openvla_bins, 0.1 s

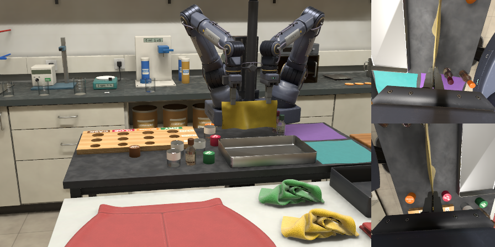R 203 -93 1688, 1 97 24, 13 23 -96, 2. L 359 -99 1707, 1 97 24, -12 -23 97, 2. Base. Camera 550, -1 -96 -28

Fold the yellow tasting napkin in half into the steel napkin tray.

129 128 114 123 128 128 3 129 128 114 124 128 127 2 128 128 128
